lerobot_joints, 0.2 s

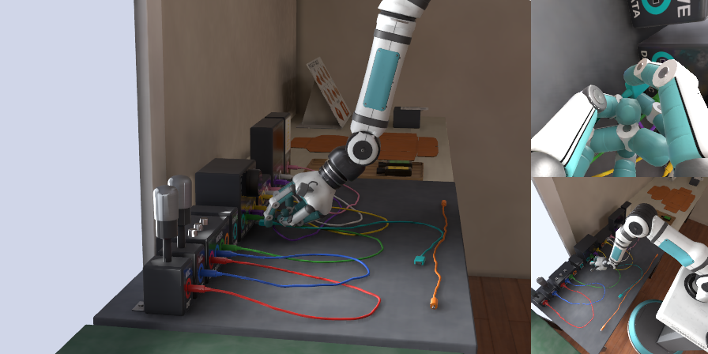R joints -3 64 102 1 -32 71, 706 37 35, 71 3 -70, 26 -94 22, 20, tips 0 14 126, 22 -9 146, 12 18 146, 15 -10 104, 22 8 81. Torso joints 813. Base. Camera 407 1730 519, 18 -96 -21, -98 -19 0
{"j1.pos": -3.5, "j2.pos": 64.3, "j3.pos": 102.3, "j4.pos": 1.3, "j5.pos": -32.3, "j6.pos": 71.3, "grip.pos": 13, "thumb_x.pos": 0.0, "thumb_y.pos": 13.9, "thumb_z.pos": 126.0, "index_x.pos": 22.1, "index_y.pos": -9.1, "index_z.pos": 146.3, "middle_x.pos": 12.3, "middle_y.pos": 18.4, "middle_z.pos": 145.6, "ring_x.pos": 15.1, "ring_y.pos": -10.1, "ring_z.pos": 104.2, "little_x.pos": 22.0, "little_y.pos": 8.0, "little_z.pos": 80.7, "t1.pos": 812.5, "forward.pos": 0.0, "left.pos": 0.0, "turn_left.pos": 0.0}

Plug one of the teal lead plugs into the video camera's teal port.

{"j1.pos": -3.3, "j2.pos": 64.6, "j3.pos": 101.8, "j4.pos": 1.2, "j5.pos": -32.3, "j6.pos": 71.3, "grip.pos": 17, "thumb_x.pos": 0.0, "thumb_y.pos": 28.2, "thumb_z.pos": 102.5, "index_x.pos": 14.5, "index_y.pos": 7.3, "index_z.pos": 139.8, "middle_x.pos": 15.1, "middle_y.pos": 0.2, "middle_z.pos": 138.2, "ring_x.pos": 12.0, "ring_y.pos": -16.8, "ring_z.pos": 93.1, "little_x.pos": 20.3, "little_y.pos": 6.7, "little_z.pos": 93.5, "t1.pos": 812.6, "forward.pos": 0.0, "left.pos": 0.0, "turn_left.pos": 0.0}
